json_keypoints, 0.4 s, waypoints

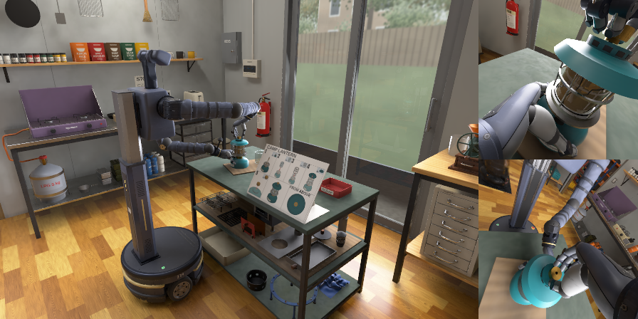R 567 -128 960, 0 0 -100, -73 68 0, 25, tips 16 25 125, 21 67 125, 4 64 125, -12 61 122, -28 63 109. L 563 -121 787, 44 -70 -57, -85 -53 0, 96, tips 16 19 120, 21 -112 121, 4 -114 122, -12 -111 119, -28 -103 103. Base. Camera -606 -1650 1503, 57 74 -35, 79 -61 -1
{"right": {"points": [567.5, -128.5, 1080.1, 584.1, -143.6, 960.0, 550.7, -112.7, 960.2], "thumb": [15.9, 24.8, 124.5], "index": [21.2, 66.7, 125.1], "middle": [3.6, 63.8, 125.0], "ring": [-12.5, 60.7, 121.7], "little": [-27.9, 62.9, 109.1]}, "left": {"points": [510.3, -37.6, 855.5, 513.5, -152.0, 787.2, 611.7, -90.3, 786.8], "thumb": [15.6, 19.0, 119.7], "index": [21.3, -112.1, 120.7], "middle": [4.1, -114.2, 122.1], "ring": [-12.5, -111.0, 119.3], "little": [-28.1, -102.8, 103.1]}, "base": [0.0, 0.0, 0.000]}

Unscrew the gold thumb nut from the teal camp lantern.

{"right": {"points": [568.6, -129.0, 1079.4, 570.5, -158.5, 959.7, 566.2, -101.7, 959.1], "thumb": [15.5, 20.8, 124.5], "index": [21.2, 71.8, 125.1], "middle": [3.6, 71.8, 124.9], "ring": [-12.5, 73.5, 121.7], "little": [-27.9, 73.9, 109.1]}, "left": {"points": [510.7, -39.1, 854.1, 514.2, -153.3, 785.4, 612.3, -91.4, 785.4], "thumb": [12.0, 11.6, 121.3], "index": [20.5, -109.2, 121.7], "middle": [4.6, -106.7, 123.9], "ring": [-11.7, -105.7, 121.0], "little": [-28.5, -104.1, 101.9]}}
